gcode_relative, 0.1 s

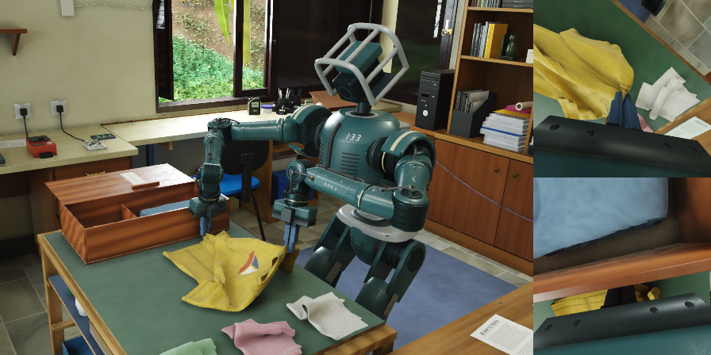R 464 -226 42, 2 -17 -99, -100 1 -2, 2. L 416 148 131, 17 6 -98, -34 94 0, 3. Base. Camera 1235 1148 764, -56 -76 -32, -81 58 3

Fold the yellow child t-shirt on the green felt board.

T1 G91 G1 X-0.8 Y0.3 Z0.1 A0.0 B0.0 C0.0 S0.0
T2 G91 G1 X0.0 Y0.0 Z0.0 A0.0 B0.0 C0.0 S1.7
